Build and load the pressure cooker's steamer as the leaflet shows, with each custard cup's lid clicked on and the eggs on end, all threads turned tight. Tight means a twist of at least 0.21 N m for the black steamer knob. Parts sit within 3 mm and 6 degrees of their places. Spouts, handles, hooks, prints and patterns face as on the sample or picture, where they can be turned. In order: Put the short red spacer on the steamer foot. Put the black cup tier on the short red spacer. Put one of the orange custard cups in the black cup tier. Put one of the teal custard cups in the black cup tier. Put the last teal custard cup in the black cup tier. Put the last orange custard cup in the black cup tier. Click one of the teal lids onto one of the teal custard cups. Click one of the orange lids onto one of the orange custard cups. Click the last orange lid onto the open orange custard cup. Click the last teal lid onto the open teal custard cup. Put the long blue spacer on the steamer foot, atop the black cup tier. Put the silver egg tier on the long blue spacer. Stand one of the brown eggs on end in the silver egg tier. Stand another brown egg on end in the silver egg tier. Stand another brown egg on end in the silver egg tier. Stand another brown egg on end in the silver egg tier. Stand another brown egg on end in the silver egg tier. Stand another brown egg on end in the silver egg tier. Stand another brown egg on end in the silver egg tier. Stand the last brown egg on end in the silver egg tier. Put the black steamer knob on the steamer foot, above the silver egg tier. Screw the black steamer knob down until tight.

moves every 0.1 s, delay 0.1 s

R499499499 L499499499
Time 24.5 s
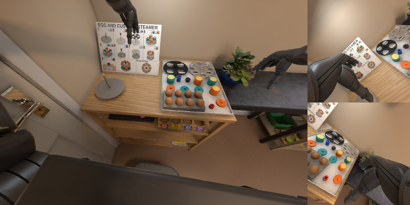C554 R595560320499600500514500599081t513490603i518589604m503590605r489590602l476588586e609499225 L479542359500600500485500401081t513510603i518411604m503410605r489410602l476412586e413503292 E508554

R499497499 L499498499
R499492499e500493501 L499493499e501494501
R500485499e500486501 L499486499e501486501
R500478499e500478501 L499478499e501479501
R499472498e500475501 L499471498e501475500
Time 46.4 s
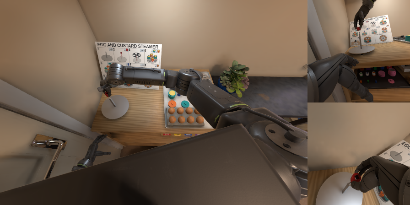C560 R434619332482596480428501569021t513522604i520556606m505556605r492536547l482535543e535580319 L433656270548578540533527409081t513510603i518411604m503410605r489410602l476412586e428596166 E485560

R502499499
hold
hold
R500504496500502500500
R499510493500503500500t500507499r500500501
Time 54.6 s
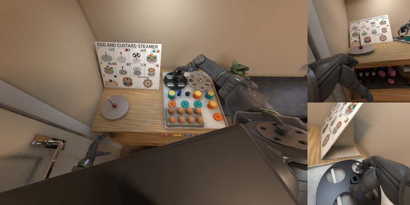C560 R542646387471593476437500578034t513516605i520563605m505563605r492534555l482533550e581583311 L433656270548578540533527409081t513510603i518411604m503410605r489410602l476412586e428596166 E485560

R500506498t500505500i500495500m500495500
Rt500505500i500495500m500495500
Rt500505500i500495500m500495500
Rt500505500i500495500m499500500
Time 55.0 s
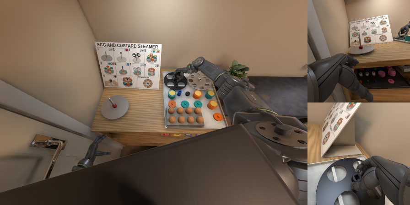C560 R542648386471593476437500578023t513522605i520557605m506558606r492534555l482533550e580584311 L433656270548578540533527409081t513510603i518411604m503410605r489410602l476412586e428596165 E485560

Rt500502499i500499499m500499499
Rt500508498i499497499m500496499l500500499
Rt501515495i499493498m500492497r500500497l500500498
R500497499t501518494i498491498m500491497
R500489499l501500498
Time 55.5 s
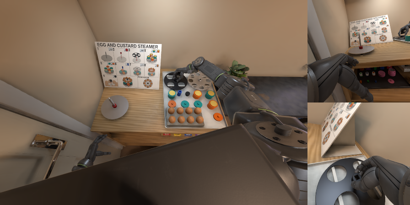C560 R542648386471593476437500578020t513524604i520555605m506557605r492534553l482533548e580584311 L433656270548578540533527409081t513510603i518411604m503410605r489410602l476412586e428596165 E485560

R499478498t502517494r500500498l501500498
R497462492m499491497r500500498e528481494
R494451484t502517495i499491497r500500498l500500498
R490450470
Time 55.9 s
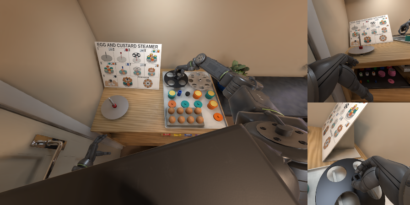C560 R541635383471593477437500578020t513524604i520555605m505557605r492534551l483533546e589578308 L433656270548578540533527409081t513510603i518411604m503410605r489410602l476412586e428596165 E485560

R486455458r500500498l500500498
R481467447
R476477442
R468484442499498500500r500501499l500501499
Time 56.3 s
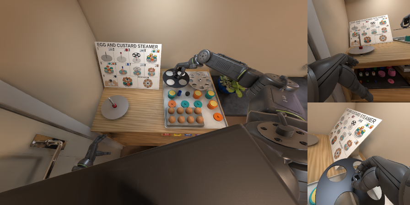C560 R535625369471593477437500578020t513524604i520555605m505556605r492534549l482533544e603571300 L433655270548578540533527409081t513510603i518411604m503410605r489410602l476412586e428596166 E485560

R461487446
R453490453
R447491460r499501499l500501499
R441492468500499501500e483509515
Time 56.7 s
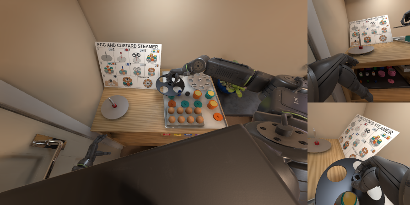C560 R520621352472593476436501577020t513524604i520555605m505556605r492535548l482534543e605569298 L433656270548578540533527409081t513510603i518411604m503410605r489410602l476412586e428596166 E485560

R439493473e475511521
R437493478
R436494481
R435493484
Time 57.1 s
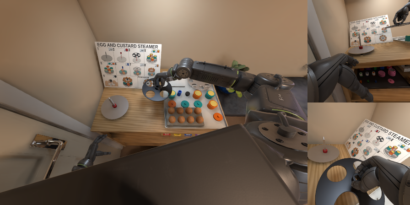C560 R499620344472593476436500576020t513524604i520555605m505556605r491535547l482535543e595574306 L433656270548578540533527409081t513510603i518411604m503410605r489410602l476412586e428596166 E485560

R435494485
R435494485500499501500
R435494485
R436494485e443510518
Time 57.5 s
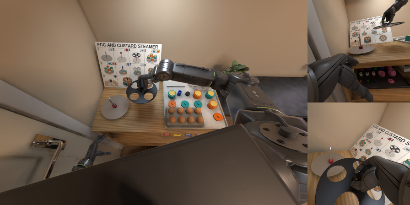C560 R473618338472593475435501576020t513524604i520555605m505556605r491535547l482535543e577581314 L433656270548578540533527409081t513510603i518411604m503410605r489410602l476412586e428596166 E485560

R436494485e441507515
R436494485501500500500e439504512
R436494486
R441496486501499500500
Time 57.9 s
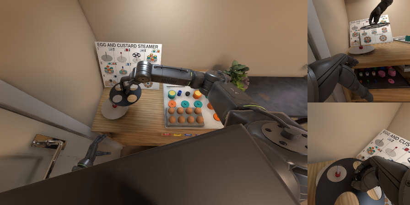C560 R453616334472593475435501576020t513524604i520555605m505556605r491535547l482535543e556583319 L433656270548578540533527409081t513510603i518411604m503410605r489410602l476412586e428596165 E485560

R447497488
R458499490
R469502493
R482505496
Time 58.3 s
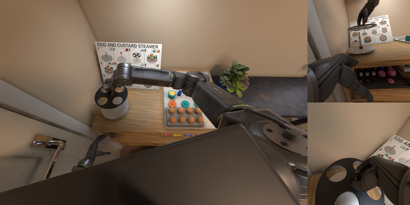C560 R437616331472593475434500575020t513524604i520555605m505556605r491535547l482535543e540583318 L433656270548578540533527409081t513510603i518411604m503410605r489410602l476412586e428596166 E485560

R491506497
hold
hold
hold
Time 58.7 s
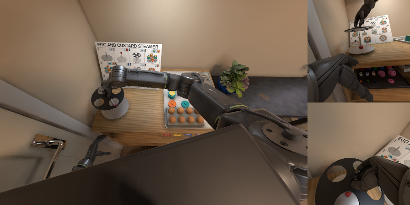C560 R434618330472593475434500575020t513524604i520555605m505556605r491535547l482535543e537584317 L433656270548578540533527409081t513510603i518411604m503410605r489410602l476412586e428596166 E485560

hold
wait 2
R503499500
hold
hold
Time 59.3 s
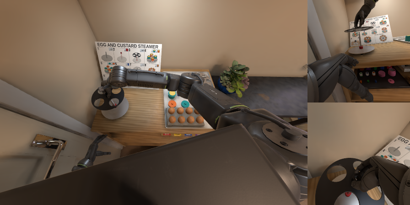C560 R434618330472593475434500575020t513524604i520555605m505556605r491535547l482535543e538584317 L433656270548578540533527409081t513510603i518411604m503410605r489410602l476412586e428596166 E485560

hold
hold
R500505499501500500500
R499511498503500499500
R500516497
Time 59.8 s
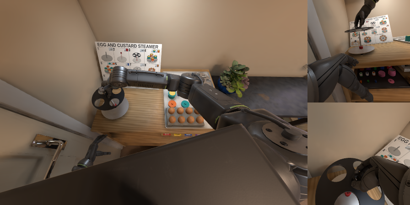C560 R434620330472593476434500575020t513524604i520555605m505556605r491535547l482535543e537585317 L433656270548578540533527409081t513510603i518411604m503410605r489410602l476412586e428596166 E485560

R500517498
R501521499e499506496
R501526499
R502534499
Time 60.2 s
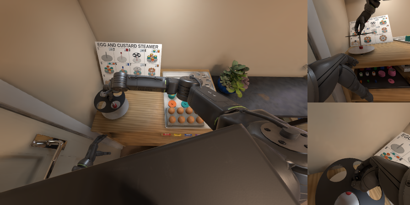C560 R434629330473594478434499575020t513523604i520555605m505556605r491535547l482535543e537588315 L433656270548578540533527409081t513510603i518411604m503410605r489410602l476412586e428596166 E485560

R502540499
R502538499
R501531499
R501520500
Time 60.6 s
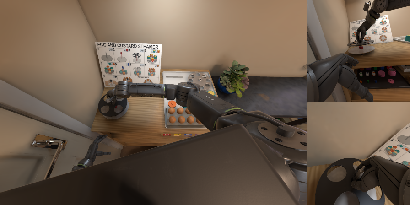C560 R434642330473594478434499575020t513523604i520555605m505556605r491535547l482535543e536593311 L433656270548578540533527409081t513510603i518411604m503410605r489410602l476412586e428596166 E485560

R501513499t500513496i500494498m500493497r500501499
R501506499t500505499i500498499m500498499r500501500
Rt500499500i500501500m500501500r500499500
Rt500499500i499501500m500501500r500499500
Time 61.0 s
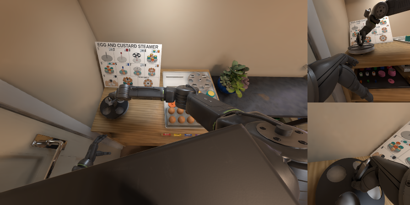C560 R434645330473594478434499575022t512522605i520556605m505558605r491535547l482535543e535595310 L433656270548578540533527409081t513510603i518411604m503410605r489410602l476412586e428596166 E485560

Rt500498500i500502500m500502500
Rt500498500i500502500m500502500
Rt500494500i500506500m500505500r500500501l500500501
Rt500493500i500506500m500505500r500499503l500499503
Ri500505500
Rr500499505l501499504
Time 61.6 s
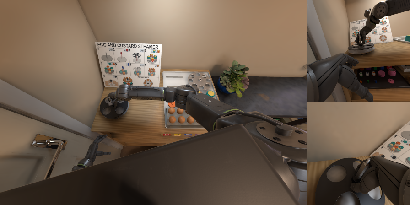C560 R434645330473594478434499575035t512516605i520563605m505563605r492534549l482534545e535595310 L433656270548578540533527409081t513510603i518411604m503410605r489410602l476412586e428596166 E485560

Rl500500503
Rr500500503
Rr500500502l500500501
Rl500500501
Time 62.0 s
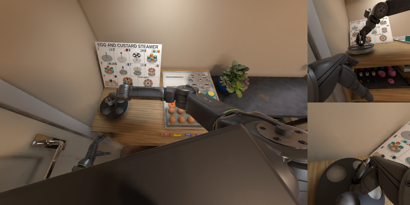C560 R434645330473594478434499575038t512514604i520564605m505564605r492533555l481534549e535595310 L433656270548578540533527409081t513510603i518411604m503410605r489410602l476412586e428596166 E485560

Rr500500502
Rl500500501
Rl501499501
Rl501499501
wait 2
R502489500
R506480500t500497500i500503500m501503500
R523477503501500499500t500492500i500509500m501509500e523489512
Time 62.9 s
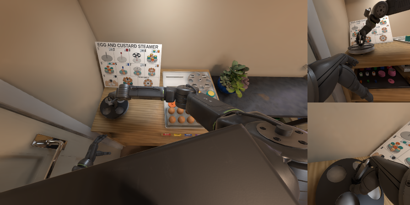C560 R435641330473594478434499575041t512512605i520566605m505566605r492533556l482533550e536594311 L433656270548578540533527409081t513510603i518411604m503410605r489410602l476412586e429596166 E485560

R542481506502499498500t500487500i500514500m500514500
R557488508503499497500t500487500i500513500m500513500
R565494509503499496500
R568497509503499496500
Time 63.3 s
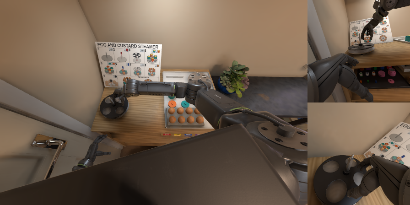C560 R451637333476595481434498575068t512499605i520580605m505580605r492533556l482533550e552591314 L433656270548578540533527409081t513510603i518411604m503410605r489410602l476412586e428596166 E485560

R568498509502499496500e560487499
R568499509502500496500e559484496
R568499509502500496500e557482493
R568499509503499496500e556481488
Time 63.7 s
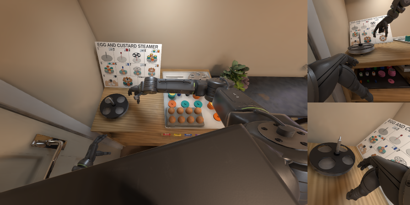C560 R477636337481597485433499574070t512498605i520581605m505581605r492533556l482533550e573586313 L433655270548578540533527409081t513510603i518411604m503410605r489410602l476412586e428596166 E485560

R568499509503499496500e554478485
R568499509503499496500
R568499509503499496500
R567499509503499496500
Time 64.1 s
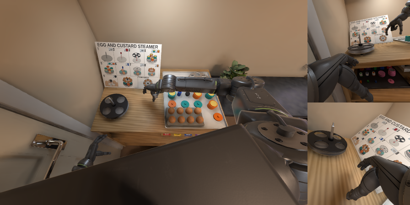C560 R501636340485598488432498574070t512498605i520581605m505581605r492533556l482533550e591578307 L433656270548578540533527409081t513510603i518411604m503410605r489410602l476412586e428596166 E485560

R567499509502500496500
R566499509502500496500
R567498509503500496500
R566498509503499496500
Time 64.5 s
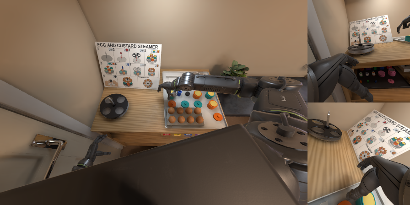C560 R524636344489599492432499573070t512498605i520581605m505581605r492533556l482533550e605570298 L433656270548578540533527409081t513510603i518411604m503410605r489410602l476412586e428596166 E485560

R566498509503499496500
R566499509503499496500
R566499510503499496500
R566499510503499496500
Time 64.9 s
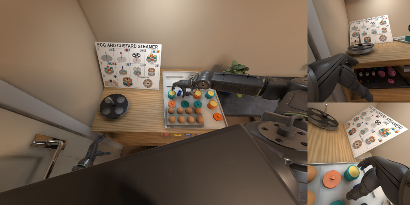C560 R547636347494600495431499572070t512498605i520581605m505581605r492533556l482533550e614561288 L433656270548578540533527409081t513510603i518411604m503410605r489410602l476412586e428596166 E485560

R565499509503500496500
R562499508503500496500
R556500508503500496500
R545502506
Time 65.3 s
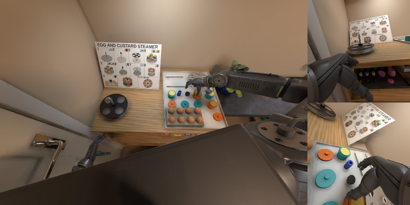C560 R569636351498600499431500572070t512498605i520581605m505581605r492533556l482533550e619556281 L433656270548578541533527409081t513510603i518411604m503410605r489410602l476412586e428596166 E485560

R533505505502499498500
R520506503
R511506501
R504504500500500499500
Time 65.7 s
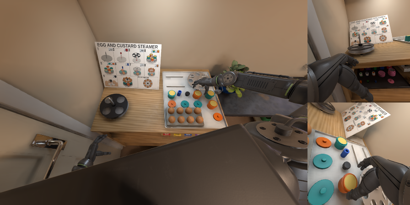C560 R576638352499600500431499572070t512498605i520581605m505581605r492533556l482533550e619555279 L433656270548578540533527409081t513510603i518411604m503410605r489410602l476412586e428596166 E485560

hold
hold
hold
hold
